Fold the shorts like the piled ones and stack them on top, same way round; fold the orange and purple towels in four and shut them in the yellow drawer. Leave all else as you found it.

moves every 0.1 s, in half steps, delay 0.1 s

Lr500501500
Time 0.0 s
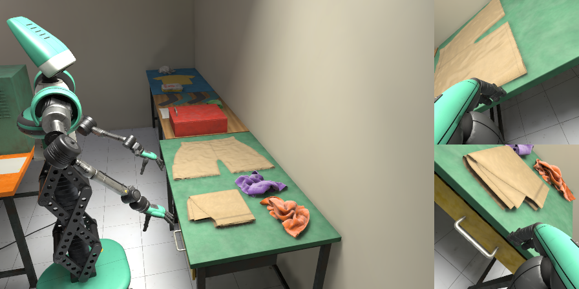C526 R436748556501600500591499541096t515488623i521606624m504606625r487607622l472604602e364637520 L410745674500600500409500460096t515512623i521394624m504394625r487393622l472396602e313690708

R501490507t500506501i500494501m500494500r500494500l500496502 L500490506t500494501i500506501m500506500r500506500l500504502
R505474520t500511501i500489501m500488500r500488500l500491504 L500474514t500489501i500511501m500512500r500512500l500509504
R510458531t500511501i500488501m500488500r500488500 L499458525t500488501i500512501m500512500r500512500
R511448541t500512500i500488500m500488500r500488500 L499450531t500487500i500512500m500512500r500512500
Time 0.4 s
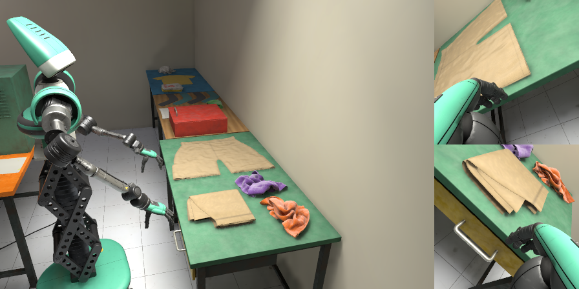C526 R438743560501600500591499541083t515498624i521595626m504596625r488596622l472597606e366633520 L410740677501600500409500460082t515502624i521405626m504404625r487404622l472403606e312689711

R513442549t500512500i500489500m500488500r500488500l501495503e550428519 L500444535t500488500i500511500m500512500r500512500l501505503
R514436550t500502500i500500499m500499500r500494500l501494503e543428523 L499442537t500498500i500501500m500501500r500506500l501506503e498494516
R514434550t500514500i500494500m500496500r500494500l501490503e530438521 L499438540t500486500i500506500m500504500r500506500l501510503e500486533
R513434549t500504500i500497500m500496500e528444524 L497438538t500496500i500503500m500504500
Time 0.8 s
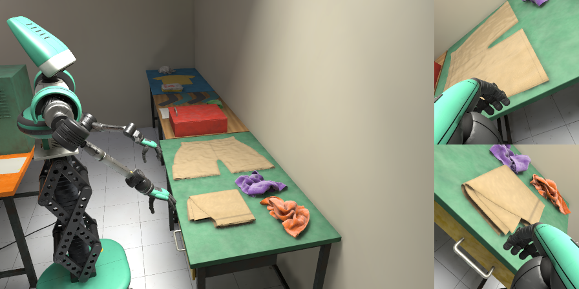C526 R441730570501600500591499541067t515507625i521588625m504589625r488586622l473590609e374619524 L410728685501600499409500460066t515492625i521412626m504411625r488414622l473410609e311687716

R514434550i500494500m500495500l500495500e523438525 L499434537m500505500l500505500
R515434551t500502500m500499500e526442531 L499436537t500497500i500502500m500502500
R515436551t501515498i500492499m500497499e524440535 L499438540t501484498i500508499m500503499
R515434551t500499500i500499500m500498500e523436539 L500436538t500499500i500501500m500501500
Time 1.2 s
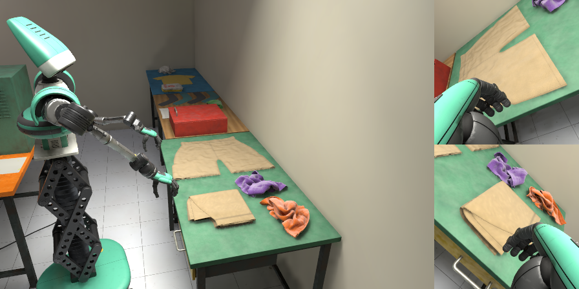C526 R444715581501600500591499541052t515516624i521581625m504584625r488583622l473584609e379606531 L409714693501600500408501460051t515483624i521419625m504417625r488417622l473416609e312684723

R515436551t500496500i500501500e521436546 L499438540t500506500m500501500
R515434551e517436547 L499436540
R515434551e513436551 L499436540
R515432551e509434560 L500434538
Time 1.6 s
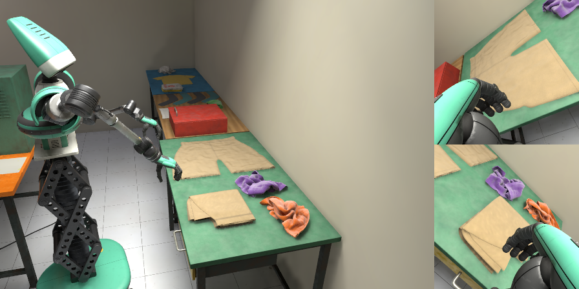C526 R447701592501600500591499541055t515512624i521582625m504582625r488583622l473585609e383592541 L409700701501600500408501460056t515488624i521418626m504417625r488417622l473415609e313680728

R514434550e505432567 L500438538
R515434551e501436568 L499436537
R515434551e497442564 L497436538
R515434551e492446565 L499438540501500501500
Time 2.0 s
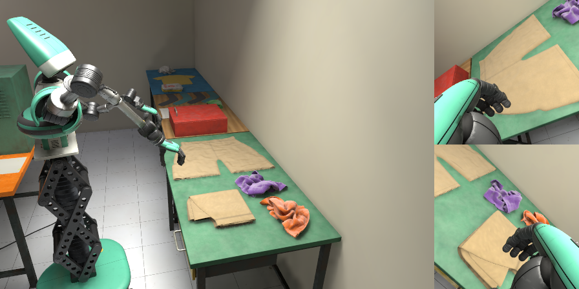C526 R450687603501600500591499541055t515512624i521582625m504582625r488583622l473585609e383579555 L409687710501600500408500460056t515489624i521418626m504417625r488417622l473415609e315675732

R517434550e487454559 L500436538
R517436550e486472532 L499438537
R514440547500502503500e492494497 L499442534
R509452536e498510474 L501454527
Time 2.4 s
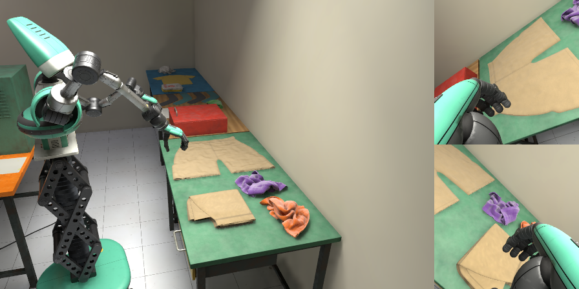C526 R453673614500600500591500540055t515512624i521582625m504582625r488583622l473585609e381572561 L408673718500600500408500460056t515489624i521418626m504417625r488417622l473415609e319670736

R504472521501500501500e502514473 L499470517
R503488509
hold
hold
